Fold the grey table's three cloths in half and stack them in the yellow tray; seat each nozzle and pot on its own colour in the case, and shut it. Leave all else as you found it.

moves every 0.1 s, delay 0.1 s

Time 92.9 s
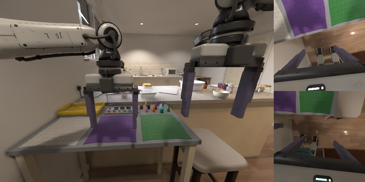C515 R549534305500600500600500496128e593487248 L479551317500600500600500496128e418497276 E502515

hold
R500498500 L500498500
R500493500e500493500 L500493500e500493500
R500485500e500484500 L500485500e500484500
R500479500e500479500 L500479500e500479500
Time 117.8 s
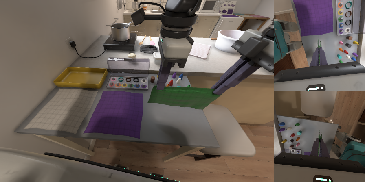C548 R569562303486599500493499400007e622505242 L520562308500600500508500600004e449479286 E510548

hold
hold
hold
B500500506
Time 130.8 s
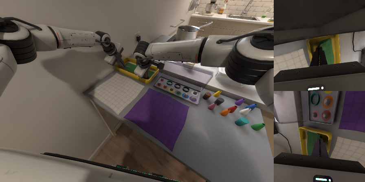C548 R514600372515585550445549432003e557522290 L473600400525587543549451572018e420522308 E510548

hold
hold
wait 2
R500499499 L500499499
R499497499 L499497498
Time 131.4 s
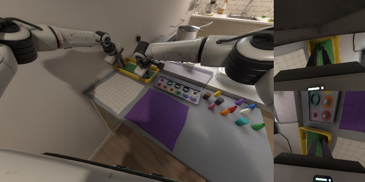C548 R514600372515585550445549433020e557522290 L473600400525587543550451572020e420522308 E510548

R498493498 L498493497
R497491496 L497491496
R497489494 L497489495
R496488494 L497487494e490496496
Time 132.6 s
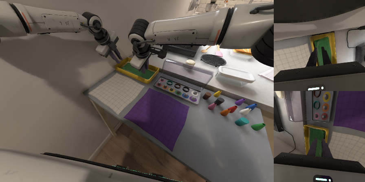C548 R509579362513586548445547431020e561508286 L468579389524587542550452572020e408509300 E510548

R497487492499500500500 L498487493
R499492496 L499492496
L499496498
R500499500
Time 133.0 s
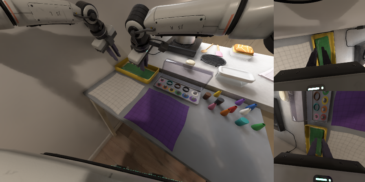C548 R509574359514587548445547431020e561506285 L467574387523588541550453573020e407507299 E510548

hold
hold
R501500497 L502501498
R504501494499499501504 L504502494499500501505
R507502489498499501500 L507502489498500501500
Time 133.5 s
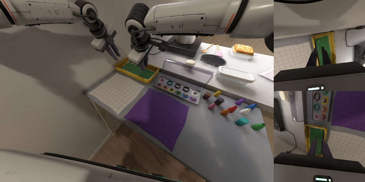C548 R509574358513587547445546431020e563506284 L468574386523588541550453573020e407507299 E510548

R510503485497500501509 L510503485497500501510
R513504479496500502500 L513505479496500502500e505491498
R517506474495499503515 L516506474495500502513e507489498
R520507469494499503500 L519506470495500503500
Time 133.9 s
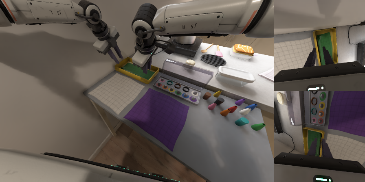C548 R514576351511589543444542428020e572504282 L473576378521591536551458575036e409504298 E510548

R521507467494499503522 L520507467494500503506
R521507466494499502500 L521507466494500503500
R521508466493499502508e529497486 L521508466494500503504
R521508466493499503500 L521508467493500503500
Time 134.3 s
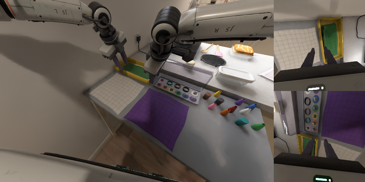C548 R523579336506593536444533424047e586503277 L481579364517594529553467578046e414500298 E510548

R521508466493500503500 L520508466493500503503
R521509466493500503500 L521509466493500503500
R520511466493499503503 L520510467494500504500e519493502
R519512466493499504500 L519512467493500504500e521494502
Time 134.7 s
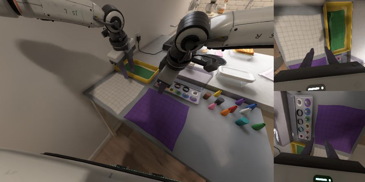C548 R532582322501596527443523421050e600505270 L490582349512597519554477581049e421497299 E510548

R518513466493499504500 L519513467493500504500
R518514466493499504500 L519514467493500504500
R517514467493499504500 L518514467493500504500
R516514469493499504500 L517515470494500504500
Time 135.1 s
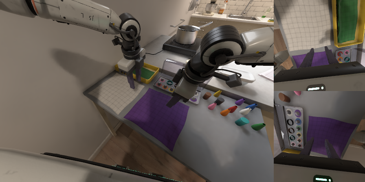C548 R540588307494598518444512418049e612510261 L499588335506599510555489583049e431497301 E510548

R514515472494499503500 L515515473495500503500
R512518477495499502500 L512517478495500502500
R509519482496499502500e511509489 L509519483496500502500
R506519489 L506519489497500502500
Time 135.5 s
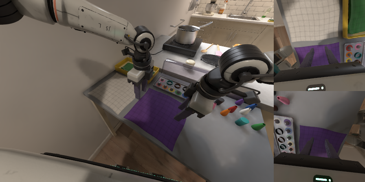C548 R546595295490599510445502417049e619515255 L505595324501600502555498583049e438500303 E510548

R504518493499500501500 L504518494
R502516497 L502516498
R501513499499500500500 L500513499
R500509500 L500509500
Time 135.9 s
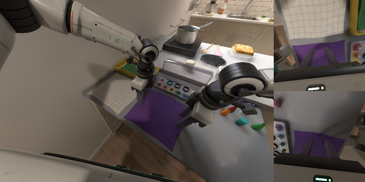C548 R547603293488599508445500417049e620519254 L506603321500600500555500583049e441503304 E510548

R500505501 L500506500e503500500
R500503501
R500501500
hold
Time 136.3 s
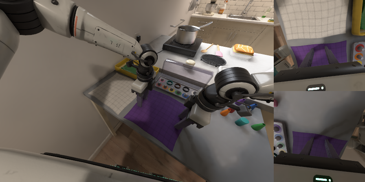C548 R547605293488599508445500417049e620520255 L506605321500600500555500583049e442503304 E510548

hold
R500501500 L500501500
R499503500 L500503500
R499505500 L500504500
R500504501
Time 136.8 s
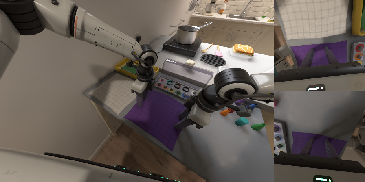C548 R547606293488599507445500417049e620520255 L506606321500600500555500583049e442504304 E510548

R500504501 L500501500
L500502500
R500503500 L500503500
hold
R500502501500500500493 L500503500500500500494
hold
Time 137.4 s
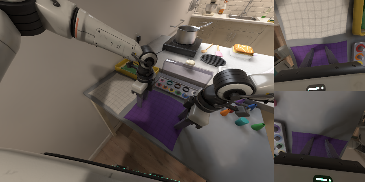C548 R547606293489599507445500417049e620520256 L506606322500600501555500583049e442504305 E510548

L500502500
R500503501
hold
hold
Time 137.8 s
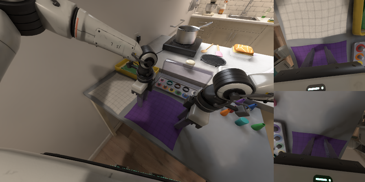C548 R547606293489599507445500417043e620520256 L506606322500600501555500583043e442504305 E510548

R500502500501500500493 L500503501499500500493
hold
L500502501500500500497
R500503501 L500502500500500500490
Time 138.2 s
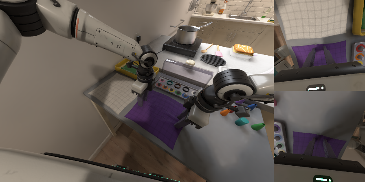C548 R547606293489599508445500416036e620520256 L506606322500600500555500583034e442504305 E510548

L499503500
L499503500500500500509
hold
hold
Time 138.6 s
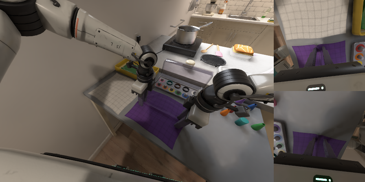C548 R547606293489599508445500416036e620520256 L506606322500600501556499583026e442504305 E510548

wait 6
L499504499
hold
hold
L499503499
hold
hold
R501502501
hold
R500503501
R500503501500500500500 L499504500
hold
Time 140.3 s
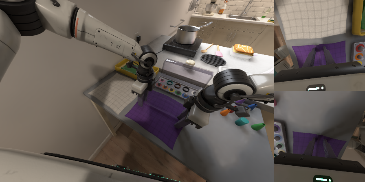C548 R547606293488599508445500416036e620520256 L506606322500600501555499583035e442504305 E510548

hold
L499503499
hold
hold
hold
hold
hold
L499504500
hold
hold
L499503499
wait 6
L499504500
hold
hold
L499503499
hold
hold
hold
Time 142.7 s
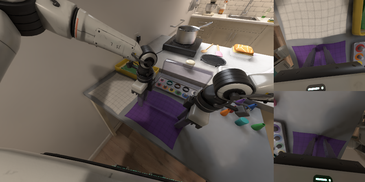C548 R547606293488599507445500416036e620520256 L506606322500600501555499583035e442504305 E510548

hold
R501502501500500500492 L499503500499500500493
hold
R500503501
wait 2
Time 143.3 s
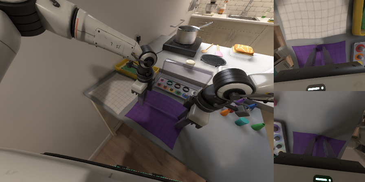C548 R547606293488599507445500416029e620520256 L506606322500600500555500583029e442504305 E510548

hold
R501503501501500500493 L500503500500500500493
hold
R501503500500500500497
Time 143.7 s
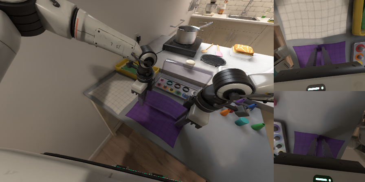C548 R547606293488599508445500416022e620520256 L506606322500600501555499583022e442504305 E510548

hold
R501503501500500500495 L500503500499500500492
hold
R501503501500500500497
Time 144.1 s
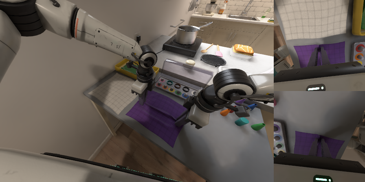C548 R547606293488599508445500416015e620520256 L506606322500600500555500583015e442504305 E510548

hold
R501504500500500500496 L500503500500500500494
hold
R501503500500500500497
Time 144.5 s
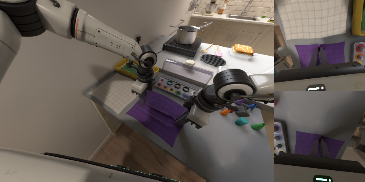C548 R547606293488599508445500416009e620520255 L506606322500600500555500583008e442504305 E510548

hold
L499503499500500500495
hold
hold
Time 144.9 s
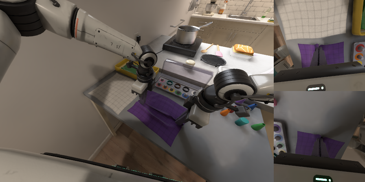C548 R547606293488599508445500416003e620520255 L506606322500600501555499583002e442504305 E510548

L499503500499500501500
hold
L499504500
hold
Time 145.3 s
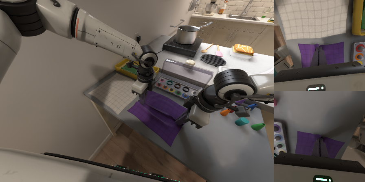C548 R547606294488599509445500416003e620520255 L506606322500600500555500583002e442504305 E510548

hold
hold
hold
L499503499
hold
L499504500
hold
hold
hold
hold
L499503500
hold
hold
L499504500
hold
hold
hold
L499503500
R500504499
hold
R500503499 L499504500
hold
hold
hold
hold
L499503500
hold
hold
L499504500
hold
hold
hold
L499503500
hold
hold
L499504500
hold
hold
hold
L499503500
hold
hold
L499504500
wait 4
R500502499 L499502499
R500501499 L499501499
